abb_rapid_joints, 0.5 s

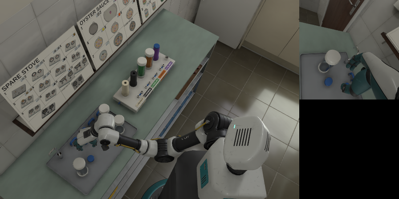R joints 28 -2 95 6 -87 -12, 567 -191 188, 0 0 -100, 97 25 1, 45, tips 15 17 124, 24 77 125, 7 77 125, -10 40 66, -21 39 59. Torso joints 452. Base. Camera 342 289 1485, -5 -51 -86, -100 -3 8
MoveAbsJ [28.4,-2.2,95.5,6.4,-87.4,-12.0], vmax, fine, tool0;
g_MoveTo 45.1;
Set_thumb [14.7,16.9,124.5];
Set_index [23.6,76.7,125.3];
Set_middle [6.7,77.2,125.1];
Set_ring [-9.5,40.0,65.5];
Set_little [-21.3,38.5,59.3];
Set_torso [451.5];
Set_base [0.0,0.0,0.0];

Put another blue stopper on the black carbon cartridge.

MoveAbsJ [24.5,-2.6,88.8,6.2,-77.0,-13.4], vmax, fine, tool0;
g_MoveTo 45.4;
Set_thumb [14.8,16.9,124.5];
Set_index [23.7,76.6,125.3];
Set_ring [-9.6,40.0,64.9];
Set_little [-20.8,38.5,58.7];
Set_base [0.0,-0.1,0.0];
